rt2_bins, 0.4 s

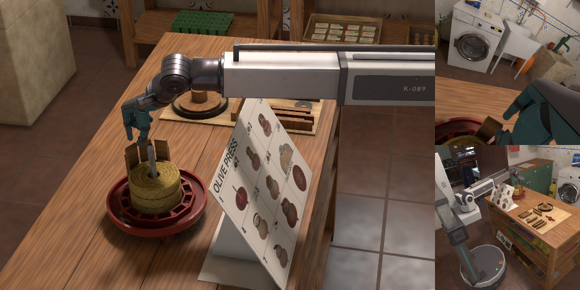R 862 138 187, 9 15 -98, 87 -49 0, 4, tips 15 32 122, 15 65 123, 6 36 87, -9 31 78, -18 32 70. Base. Camera 286 1400 1137, 23 -78 -58, -97 -25 -5

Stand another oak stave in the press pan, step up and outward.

0 95 56 126 118 134 103 245 128 128 128 128 128 128 128 128 128 128 128 128 128 128 128 128 128 128
